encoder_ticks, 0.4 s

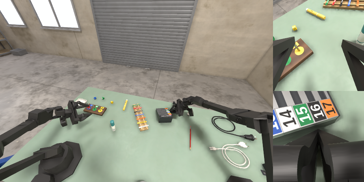R joints 25 38 81 41 48 99, 521 -144 18, 7 57 -82, 99 -13 0, 0. L joints -21 -38 156 72 52 62, 312 401 157, 66 -55 -50, -71 -67 -21, 63. Camera -76 16 680, 77 15 -63, 19 -98 0
2335,2475,2973,2510,2597,3169,0,1810,1610,3829,2869,2645,2753,63

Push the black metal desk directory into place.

2335,2450,3000,2510,2610,3159,0,2017,1645,3771,2800,2534,2586,55
